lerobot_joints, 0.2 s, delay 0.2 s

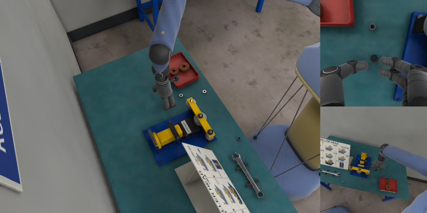R joints 105 47 -125 106 -64 3 53, 729 -336 34, 0 0 -100, -7 100 0, 27, tips 0 -25 159, 15 24 160, -15 24 160. Torso joints 751. Base. Camera 909 352 1182, -11 -50 -86, -93 35 -8
{"j1.pos": 105.0, "j2.pos": 46.5, "j3.pos": -125.4, "j4.pos": 105.9, "j5.pos": -64.1, "j6.pos": 3.1, "j7.pos": 53.2, "grip.pos": 18, "thumb_x.pos": 0.0, "thumb_y.pos": -25.2, "thumb_z.pos": 158.5, "index_x.pos": 15.2, "index_y.pos": 24.4, "index_z.pos": 160.1, "middle_x.pos": -15.2, "middle_y.pos": 23.8, "middle_z.pos": 160.2, "t1.pos": 750.8, "forward.pos": 0.0, "left.pos": 0.0, "turn_left.pos": 0.0}

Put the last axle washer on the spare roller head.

{"j1.pos": 102.7, "j2.pos": 46.3, "j3.pos": -126.1, "j4.pos": 105.4, "j5.pos": -62.0, "j6.pos": 1.1, "j7.pos": 53.0, "grip.pos": 15, "thumb_x.pos": 0.0, "thumb_y.pos": -23.6, "thumb_z.pos": 159.0, "index_x.pos": 15.2, "index_y.pos": 21.7, "index_z.pos": 160.5, "middle_x.pos": -15.2, "middle_y.pos": 21.6, "middle_z.pos": 159.7, "t1.pos": 751.7, "forward.pos": 0.0, "left.pos": 0.0, "turn_left.pos": 0.0}
